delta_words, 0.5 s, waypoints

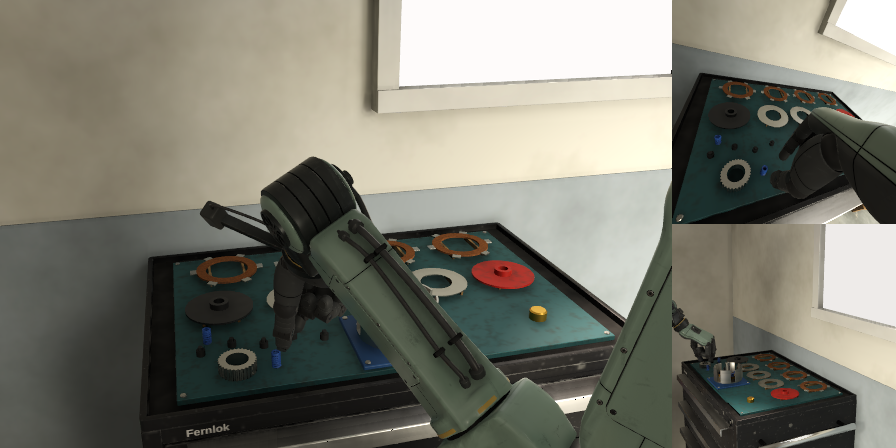R -55 415 693, -25 96 10, 37 0 93, 10, tips 19 36 149, 21 77 151, 8 52 89, -13 48 79. Base. Camera 476, 0 37 93, 100 0 0

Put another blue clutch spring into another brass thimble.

R left 20 down 27 away 6 open 1t500500500i500500500m500500500r500500500 B500500500
